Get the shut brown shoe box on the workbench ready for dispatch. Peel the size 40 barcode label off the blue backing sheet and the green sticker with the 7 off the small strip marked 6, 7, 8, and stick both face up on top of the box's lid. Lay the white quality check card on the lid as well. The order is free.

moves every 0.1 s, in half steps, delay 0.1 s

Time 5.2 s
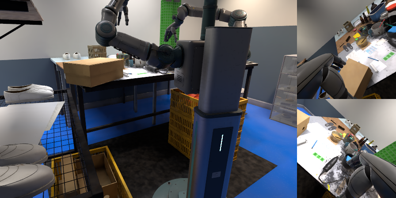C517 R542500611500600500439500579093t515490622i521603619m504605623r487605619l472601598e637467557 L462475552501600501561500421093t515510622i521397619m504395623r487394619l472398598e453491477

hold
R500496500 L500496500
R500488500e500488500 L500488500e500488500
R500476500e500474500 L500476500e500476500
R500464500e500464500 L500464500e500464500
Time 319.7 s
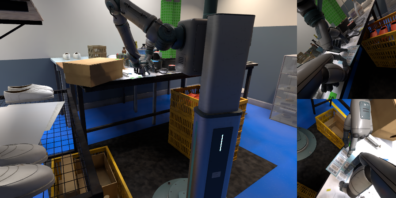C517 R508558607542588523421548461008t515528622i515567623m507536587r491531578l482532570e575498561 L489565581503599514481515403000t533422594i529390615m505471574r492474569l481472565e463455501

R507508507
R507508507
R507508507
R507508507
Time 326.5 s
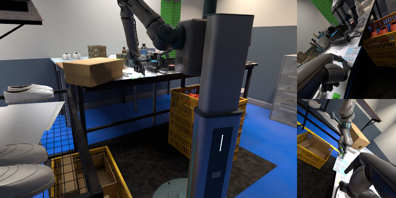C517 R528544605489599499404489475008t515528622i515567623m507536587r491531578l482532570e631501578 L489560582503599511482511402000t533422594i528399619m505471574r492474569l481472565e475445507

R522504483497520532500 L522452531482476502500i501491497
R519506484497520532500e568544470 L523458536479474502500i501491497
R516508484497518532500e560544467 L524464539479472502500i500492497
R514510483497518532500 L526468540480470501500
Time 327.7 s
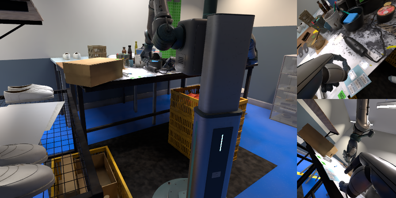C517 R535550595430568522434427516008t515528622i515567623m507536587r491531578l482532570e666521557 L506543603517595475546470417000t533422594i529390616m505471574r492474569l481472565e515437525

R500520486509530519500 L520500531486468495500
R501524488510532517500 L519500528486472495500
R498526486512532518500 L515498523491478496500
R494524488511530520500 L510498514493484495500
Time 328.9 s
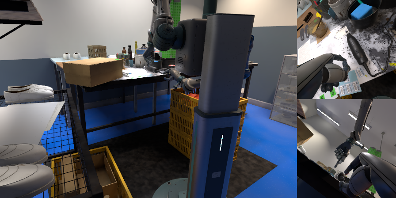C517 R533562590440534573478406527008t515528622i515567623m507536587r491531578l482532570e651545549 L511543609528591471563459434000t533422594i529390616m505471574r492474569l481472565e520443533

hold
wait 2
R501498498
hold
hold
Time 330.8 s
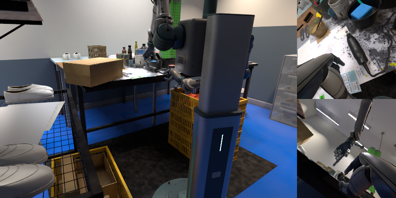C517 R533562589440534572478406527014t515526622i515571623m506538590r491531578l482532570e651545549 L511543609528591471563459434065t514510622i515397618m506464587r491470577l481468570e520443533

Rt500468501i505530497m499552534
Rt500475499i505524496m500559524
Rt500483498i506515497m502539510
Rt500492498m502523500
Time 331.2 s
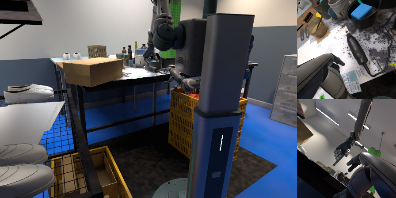C517 R533562589440534572478406527090t515494623i521602620m505596624r491531578l482532570e651545549 L511543609528591471563459434065t514510622i515397618m506464587r491469578l481468570e520443533

hold
Rt500501500i501498501m500503499 Lt501498500i500502501
Rt500506501m500498500r500500499 Lt501496500i500503501m500500499
Rt500501500i500499501m500500499 L500502503t500499500i500501501m499500500
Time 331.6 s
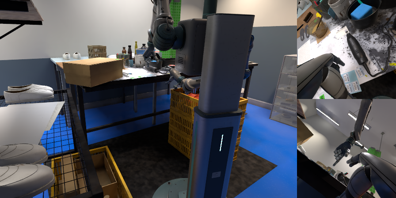C517 R533562589440534572478406527093t515492623i524602620m506602623r491531578l482532570e651545549 L511543609528591471563459434062t515508622i516398619m506464587r491469578l481468570e520443533

Rt500503499i500496501m500497499 L500504503t500496500i500503501m500500501
Rt500502499i500496501m500497499 L502506501t500496500m500500501
Rt500503499m500495500 L502506501498500499500i500503501
Rt500505500i500497501m500494500 L502506504t500496500i500504501
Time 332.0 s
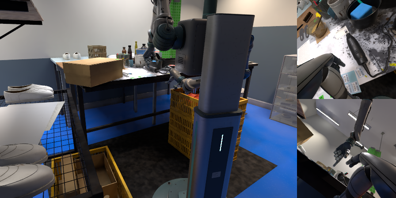C517 R533561589440534572478406527088t515496622i524598621m506599622r491531578l482532570e651545549 L511544610528591470563459434056t515504622i516401620m506464587r491469578l481468570e520444533

Rt500505500i500494501m500494500 L502506504t500496500i500504501
Rt500506500i500493501m500494500 L502506504498500499500t500494500i500506502
Rt500505500i500493501m500494500 L504508505t500496500i500507502
Rt500505500i500494501m500494500 L504510505498500499500t500494500i500504501
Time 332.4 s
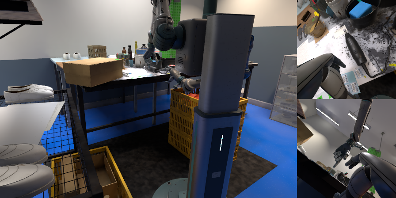C517 R533561589440534572478406527074t515502622i524591622m506592623r491531578l482532570e651545549 L512546611529591469563458435048t515498622i516407622m506464587r491469578l481468570e520446535

Rt500504500i500495501m500494500 L504510505t500497500i500504501
Rt500506500i500494500m500495500 L504508505498498499500t500495500i499505501
Ri500495500m500495500 L504508505t500492500
Rt500505500i500494500m500495500 L503510507498500499500t500495500i500505501
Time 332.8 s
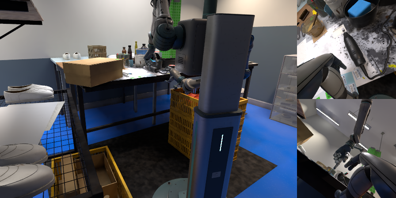C517 R533562589440534572478406527063t515507622i524584623m506586623r491531578l482532570e651545549 L513547612530590468563456436041t515494622i515412622m506464587r491469578l481468570e519447536

Rt500508500m500495500 L503510507497500498500t500492500i500506501
Rt500505500i500494500m500495500 L503510507t500493499i500506500
Rt500508500i500495500m500495500 L504510505498500499500t500494500
Rt500503500i500495500m500496500 L504508505498500499500t500495500i500504500
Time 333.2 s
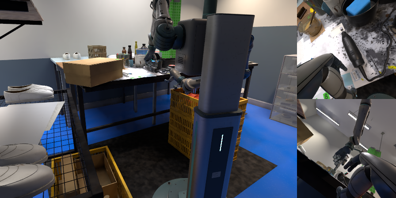C517 R533562589440534572478406527048t515515622i524577623m506579623r491531578l482532570e651545549 L513550613531589467562454436027t515484622i515420623m506464587r491469578l481468570e519450538

Rt500508500i500495500m500495500 L504510505498500499500t500495500i500505500
Rt500508500i500496500m500496500 L504510505498500499500t500494500i500505500
Rt500508500i500496500m500496500 L504508505498500499500t500493500i500505500
Rt500507500i500496500m500496500 L502510504t500494500i500505500
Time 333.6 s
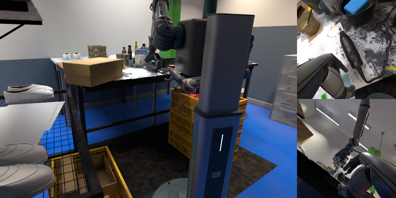C517 R533562589440534572478406527035t515523622i524572623m506574623r491531578l482532570e651545549 L514552614532588465562453437019t515478622i516425623m506464587r491469578l481468570e519452540

Rt500503500i500496500m500496500 L502510504498500499500t500498500
Rt500503500i500496500m500496500 L502508504t500497500i500505500
Rt500503500i500496500m500496500 L502508504t500500499i500502500
Rt500502499i500499500m500499500 L500510503t500494498i500506499m500501498r500500499l501500499
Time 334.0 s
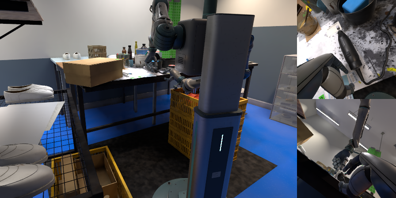C517 R533562589440534572478406527026t515528622i524567623m506569623r491531578l482532570e651545549 L515554615532588465562452437012t515474622i516430623m506464587r491469578l481468570e518454541

Rt501511497i499495499m500495499r500499498l501500499 L500510503498500499500t500499500i500502500m500500499r500499500l501499500
Rt500501500i500499500m500499500r500500499l500500501 L502508501t500496499i500506499m500500499r500500499l501500499
Rt500509497i500495499m500495498r500499498l501500499 L500506500t501493499i501508499m500501496r500501496l501500497
Rt499495502i501502501m500501501r500500499 Lt500501501i500499500m500500499r500501500l501500500
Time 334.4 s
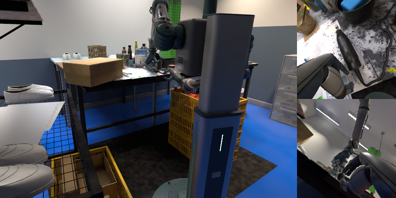C517 R533562589440534572478406527017t516533621i523564623m506566622r491531577l482532570e651545549 L515555615533587464561451438005t516470621i516437622m506464585r491469577l482468569e518456542

Rt499496501m500500501r500500501l500501501 L500500500t500500501i500499500m500500501r500500501
Lt499504501i499495501m500499503l500499502
Rr500500501 Ll500500502
L500504500l500500501
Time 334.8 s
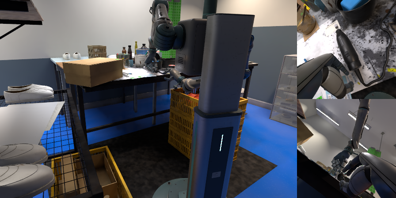C517 R533562589440534572478406527022t515530622i524566623m506566623r491531578l481533570e651545549 L515555615533587464561451438008t515472622i515434623m506464587r491469578l482468570e518456542

L500508500
L499512502
L499512502
L499510502
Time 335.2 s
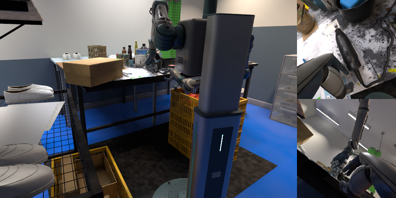C517 R533562589440534572478406527022t515529622i524566623m506566623r491531579l481533570e651545549 L515557616533587464561451438009t515472622i515433623m506464587r491469578l482468570e518457543

L500510500
L501498498
Li500497500
hold
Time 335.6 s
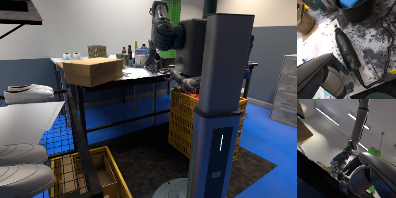C517 R533562589440534572478406527022t515529622i524566623m506566623r491531579l481533570e651545549 L515558616533587464561451438008t515472622i515434623m506464587r491469578l482468570e518457543

Li500499500
L500500500
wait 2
L500502500
hold
L501502498
L504504498
L504502498
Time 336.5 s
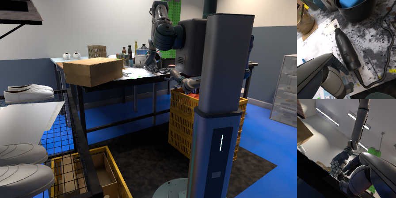C517 R533561589440534572478406527022t515529622i524566623m506566623r491531579l481533570e651545549 L515558616533587464561451438009t515472622i515433623m506464587r491469578l482468570e518457543

L505502496
L506502495
L506502495i499499500
L505502493
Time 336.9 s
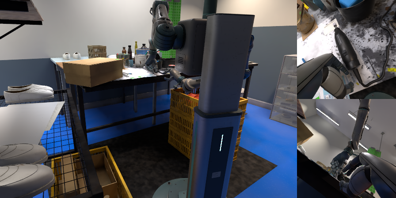C517 R533562589440534572478406527022t515529622i524566623m506566623r491531579l481533570e651545549 L516558615533587464561451438009t515472622i515433623m506464587r491469578l482468570e519456543

L505502493
L505502493
L506502492
L506502492
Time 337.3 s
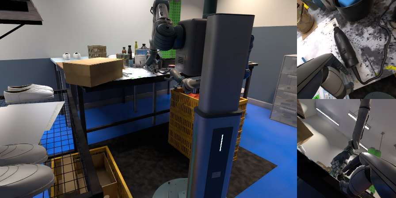C517 R533561589440534572478406527022t515529622i524566623m506566623r491531579l481533570e651545549 L517558613533587464561452438009t515472622i515433623m506464587r491469578l482468570e520455542

L506502492i500498500
L506502492
L506502492i500499499
L505502493i500501499
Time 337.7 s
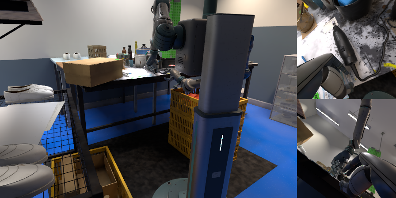C517 R533562589440534572478406527022t515529622i524566623m506566623r491531579l481533570e651545549 L518558612533587464561452438009t515472622i515433623m506463587r491469578l482468570e520454541

L505502493i500504499
Li500506500
L502500497i500504500
Li500500501
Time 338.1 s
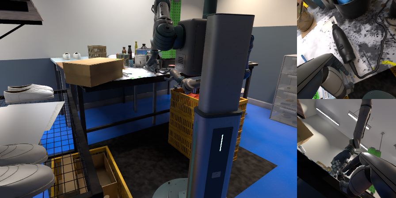C517 R533562589440534572478406527022t515529622i524566623m506566623r491531579l481533570e651545549 L519558611533587464561451438007t515472622i516436622m506463587r491469578l482468570e521454541

Li499495501
hold
hold
Li500496500
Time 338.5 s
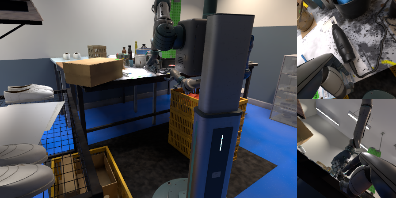C517 R533561589440534572478406527022t515529622i524566623m506566623r491531579l481533570e651545549 L519558610533587464561451438008t515472622i515436623m506463587r491469578l482468570e521453541

L501502498
L502502497i499496500
L503502495
L505502493i499496500
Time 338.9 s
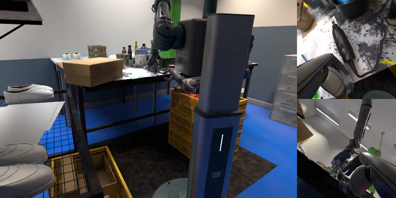C517 R533561589440534572478406527022t515529622i524566623m506566623r491531579l481533570e651545549 L519558610533587464561451438008t515472622i515434622m506463587r491469578l482468570e521453540

L505502493
L505504493
L505504493i500499500
L505504493
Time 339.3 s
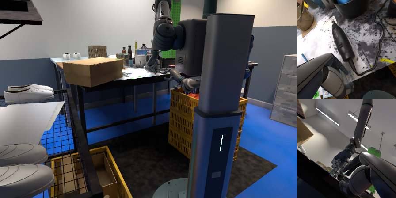C517 R533561589440534572478406527022t515529622i524566623m506566623r491531579l481533570e651545549 L520558609533588464561452438009t515472622i515432622m506463587r491469578l482468570e522452540

Li500500501
L502502497i500501500
Li500503500
Li500504499
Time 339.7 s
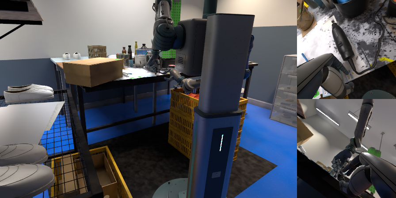C517 R533562589440534572478406527022t515529622i524566623m506566623r491531579l481533570e651545549 L520558608533587464561452438008t515472622i515434622m506463587r491469578l482468570e522452539

Li500504499
Li500502500
Li500499500
L499496502i500498501
L495494507i499496501
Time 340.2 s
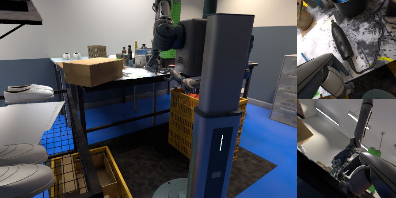C517 R533561589440534572478406527022t515529622i524566623m506566623r491531579l481533570e651545549 L520558608533587464561451438007t515472622i516436622m506463587r491469578l482468570e522452539

L492496511
L491500513
L492502511
L494504508
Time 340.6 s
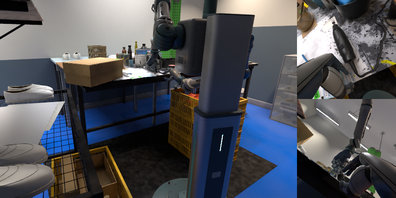C517 R533562589440534572478406527022t515529622i524566623m506566623r491531579l481533570e651545549 L519557611533587464561451438009t515472622i515433623m506463587r491469578l482468570e521453541

L498506503
L499506502
L500504500i500499500
hold
Li500497500
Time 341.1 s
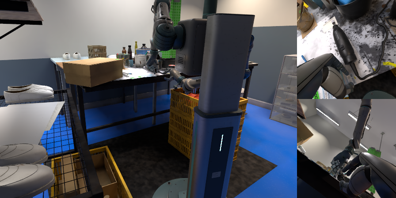C517 R533561589440534572478406527022t515529622i524566623m506566623r491531579l481533570e651545549 L518558611533587464561451438008t515472622i515435623m506463587r491469578l482468570e520454541

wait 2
Li500496500
hold
Li499496500
hold
L500506500i499495500
L501504498
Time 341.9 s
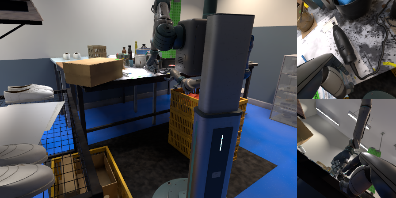C517 R533561589440534572478406527022t515529622i524566623m506566623r491531579l481533570e651545549 L518558611533587464561452438008t515472622i515435622m506463587r491469578l482468570e520454541

L502504497i499495501
L503504495
L505504493
L506506492
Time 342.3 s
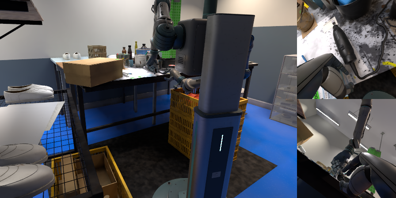C517 R533561589440534572478406527022t515529622i524566623m506566623r491531579l481533570e651545549 L518558611533588465561452437009t515472622i515432623m506463587r491469578l482468570e521453541

L506506492
L507506490
L507506490
L505506489i500499500
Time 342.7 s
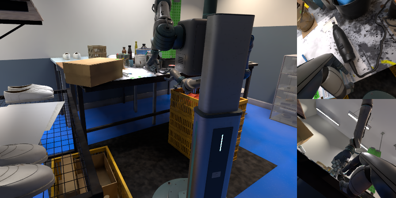C517 R533561589440534572478406527022t515529622i524566623m506566623r491531579l481533570e651545549 L519558610533588465562452437010t515472622i515431623m506463587r491469578l482468570e522452540

L504506491
L504506491
L507506490i500501500
Li500503499
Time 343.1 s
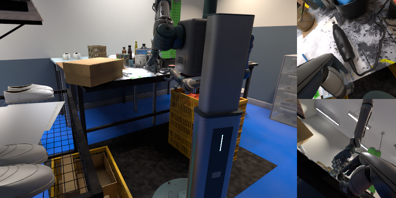C517 R533562589440534572478406527022t515529622i524566623m506566623r491531579l481533570e651545549 L520557609532588465562452437011t515472622i515428623m506463587r491469578l482468570e522452539

hold
L503508492i500506499
Li501508499
hold
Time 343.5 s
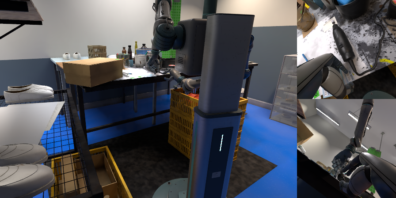C517 R533562589440534572478406527022t515529622i524566623m506566623r491531579l481533570e651545549 L520557609532588465562452437012t515472622i515428623m506463587r491469578l482468570e522451539

Li501509499
Li500502500
Li499498501
hold
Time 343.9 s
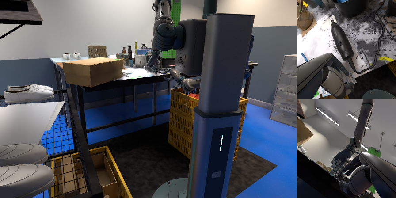C517 R533561589440534572478406527022t515529622i524566623m506566623r491531579l481533570e651545549 L520558608533587464561451438008t515472622i516436622m506463587r491469578l482468570e522452539

Ri500502500
Rt509504501i500507500m500503501 Li500497500
Rt534519495i502533497m500516503r499505511l500501502 Li500497500
Rt549537482i503557483m500546500r495536536l495512520
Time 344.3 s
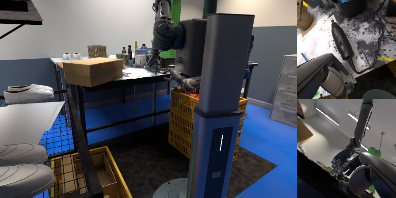C517 R533561589440534572478406527025t526533623i524576624m506570624r491532580l481533571e651545549 L520558608533587464561451438008t515472622i515435622m506463587r491469578l482468570e522452540

Rt542552466i502559474m499570483r492584532l484548532
Rt514557457i501543472m498564473r493598507l478575515 Li499496500
Rt494542467l482573492
Rt487525480i500506494m499510492l493543484
